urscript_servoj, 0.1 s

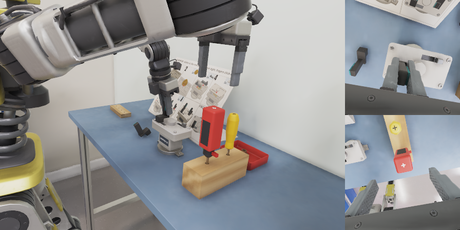R joints 119 55 -98 101 -71 102 -140, 419 -262 1154, 0 0 -100, 12 -99 0, 90. L joints 106 10 -112 99 88 -70 95, 438 -5 982, 24 3 -97, 11 -99 0, 14. Torso joints 454. Base. Camera 46 -682 1256, 49 80 -35, 86 -50 6
servoj([2.0767, 0.9612, -1.7121, 1.7688, -1.2306, 1.7819, -2.4393]) # right
rq_move(47) # right
servoj([1.8515, 0.1776, -1.9537, 1.7317, 1.5421, -1.2193, 1.6635]) # left
rq_move(222) # left
set_torso([0.454])
set_base([0.000, 0.000, 0.0000])

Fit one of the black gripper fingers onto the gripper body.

servoj([2.0776, 0.9623, -1.7118, 1.7710, -1.2303, 1.7821, -2.4383]) # right
servoj([1.8563, 0.1805, -1.9478, 1.7355, 1.5496, -1.2245, 1.6612]) # left
rq_move(254) # left
set_base([0.000, 0.000, 0.0001])
